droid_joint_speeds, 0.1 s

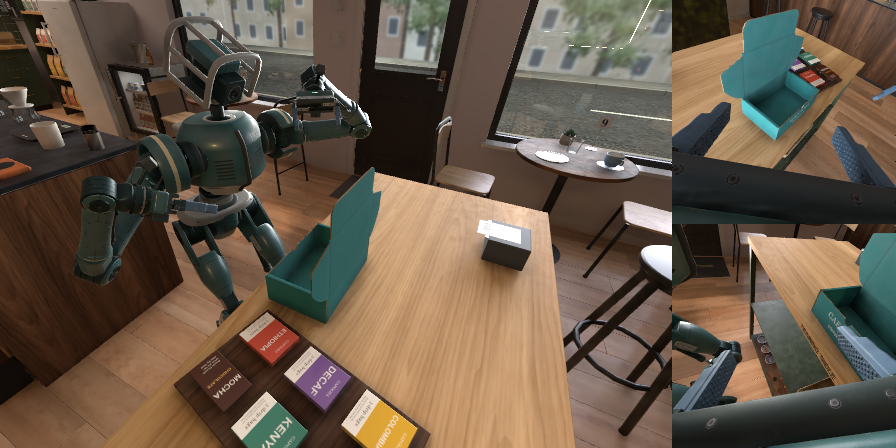R joints 14 48 32 132 -59 95 -47, 303 -232 172, 21 87 -45, 92 -3 38, 110. L joints 92 55 -31 135 -89 84 42, 354 127 320, 69 -58 -44, -66 -75 -4, 110. Torso joints 282. Base. Camera 989 -506 593, -54 62 -57, 74 67 3

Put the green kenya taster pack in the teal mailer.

[0.00, 0.00, 0.00, 0.01, 0.00, 0.00, 0.01, 0.00, 0.00, 0.01, 0.01, 0.00, 0.01, 0.00, 0.00, 0.00, 0.000, 0.072, -0.144, 0.31]
